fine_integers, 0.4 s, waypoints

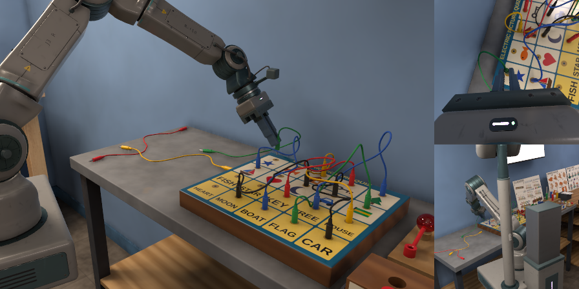R 676 -74 913, 31 -47 -83, -84 -55 0, 10. Base. Camera 96 -759 1222, 48 81 -34, 86 -51 0
67580,-7390,91272,24272,-13137,7497,963,0,0,0

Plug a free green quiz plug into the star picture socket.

67545,-7353,90809,24270,-13132,7494,0,-1,-1,4
